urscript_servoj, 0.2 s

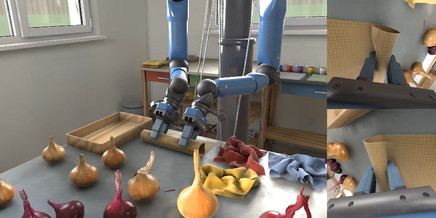R joints -34 -2 96 -26 -59 -50, 513 -24 27, 68 0 -73, -73 -2 -68, 28. L joints -23 -8 102 -19 -55 -61, 511 101 27, 68 1 -74, 74 2 68, 28. Torso joints 656. Base. Camera 1262 589 452, -75 -58 -31, -60 80 -3
servoj([-0.5953, -0.0434, 1.6822, -0.4558, -1.0312, -0.8808]) # right
rq_move(179) # right
servoj([-0.3931, -0.1456, 1.7883, -0.3270, -0.9682, -1.0588]) # left
rq_move(178) # left
set_torso([0.656])
set_base([0.000, 0.000, 0.0000])

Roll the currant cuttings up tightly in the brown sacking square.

servoj([-0.6298, -0.0846, 1.6613, -0.5942, -0.9132, -0.7535]) # right
rq_move(183) # right
servoj([-0.4115, -0.1930, 1.7712, -0.4287, -0.8138, -0.9568]) # left
rq_move(183) # left
set_base([0.000, 0.000, 0.0001])
